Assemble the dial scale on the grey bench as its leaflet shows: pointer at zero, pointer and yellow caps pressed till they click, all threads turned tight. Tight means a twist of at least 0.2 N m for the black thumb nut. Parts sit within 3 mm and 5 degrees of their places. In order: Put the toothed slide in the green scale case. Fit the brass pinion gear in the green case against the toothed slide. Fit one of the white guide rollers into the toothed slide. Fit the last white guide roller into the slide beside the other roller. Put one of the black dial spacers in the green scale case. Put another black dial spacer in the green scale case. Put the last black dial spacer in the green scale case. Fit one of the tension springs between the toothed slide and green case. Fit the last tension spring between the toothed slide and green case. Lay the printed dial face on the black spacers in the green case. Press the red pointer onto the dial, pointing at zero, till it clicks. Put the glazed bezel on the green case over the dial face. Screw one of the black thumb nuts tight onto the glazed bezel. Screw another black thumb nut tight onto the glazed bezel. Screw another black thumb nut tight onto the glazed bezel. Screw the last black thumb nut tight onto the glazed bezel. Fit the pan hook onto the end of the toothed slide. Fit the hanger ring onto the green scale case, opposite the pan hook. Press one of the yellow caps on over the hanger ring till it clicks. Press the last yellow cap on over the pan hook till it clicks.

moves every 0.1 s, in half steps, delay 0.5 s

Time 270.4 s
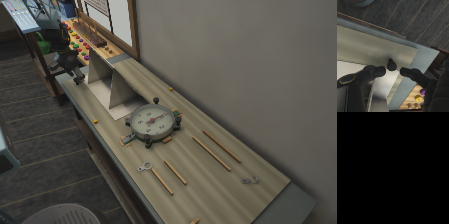C543 R377666487496598520419485557032t500471658i530625657m500527660r470625657e383494424

hold
Rm500495500
Rt500503500m500495500
Rm500495500
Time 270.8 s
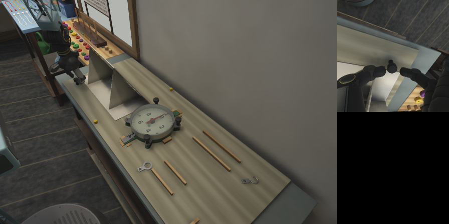C543 R377667487496598520419485557032t500471658i530625657m500527660r470625657e383494424

Rt500503500m500495500
Rt500499500m500499500
Rt500503497i500497503m500493496r500497503
Rt500508495i500493506m500486492r500493506
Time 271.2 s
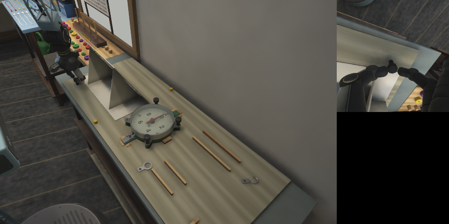C543 R377667486496598521419485557020t500477658i530625657m500521660r470625657e383494424

Rt500511494i500493506m500482489r500493506
Ri500492506r500492506
Rt500513494i500492506m500480489r500492506
Ri500492506r500492506
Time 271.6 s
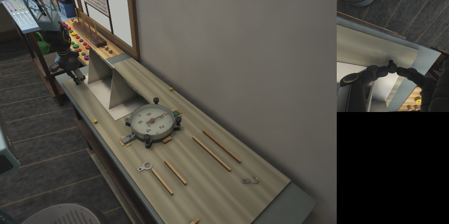C543 R377667486496598520419485557018t500477658i530625657m500519660r470624657e383494424

Ri500492505r500492505
R501498498i500492505r500492505
R504484491500498500500i500492505r500492505
R510468480500494500500i500492505r500492505
